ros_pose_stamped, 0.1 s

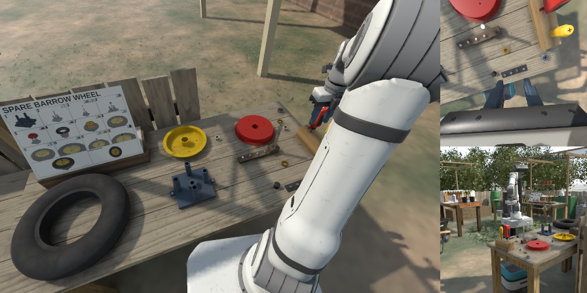R 469 -276 309, 0 0 -100, -2 -100 0, 36. Base. Head -7 49. Camera 1 140 757, 65 -8 -75, -13 -99 0
pose: {position: {x: 0.4691, y: -0.2757, z: 0.3085}, orientation: {x: 1.000, y: -0.012, z: -0.001, w: 0.001}}
gripper: {position: 0.0364}
base: {forward: 0.0000, left: 0.0000, turn_left: 0.000}
head: {pan: -0.129, tilt: 0.854}

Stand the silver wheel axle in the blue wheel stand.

pose: {position: {x: 0.5246, y: -0.2461, z: 0.2879}, orientation: {x: 1.000, y: -0.016, z: -0.001, w: 0.002}}
